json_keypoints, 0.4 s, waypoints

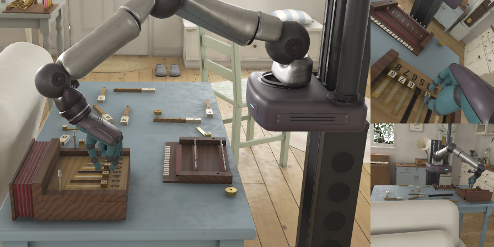R 521 232 863, 4 -2 -100, -100 0 -4, 8, tips 15 31 124, 16 62 125, 6 45 63, -10 42 57, -22 41 52. Base. Camera 397 1419 1431, -5 -93 -36, -100 4 2
{"arm": {"points": [516.7, 234.0, 983.1, 534.9, 231.9, 863.7, 507.2, 232.0, 862.7], "thumb": [15.4, 30.8, 123.9], "index": [15.6, 62.4, 125.0], "middle": [6.3, 44.6, 63.3], "ring": [-10.1, 42.0, 57.1], "little": [-22.0, 41.3, 52.0]}, "base": [0.0, 0.0, 0.000]}

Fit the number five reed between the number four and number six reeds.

{"arm": {"points": [548.4, 145.3, 1024.9, 563.3, 137.1, 905.1, 535.7, 149.4, 904.7], "thumb": [15.4, 28.7, 123.8], "index": [15.5, 64.6, 125.0], "middle": [6.3, 44.0, 70.0], "ring": [-10.2, 40.6, 62.1], "little": [-22.0, 39.9, 57.2]}}
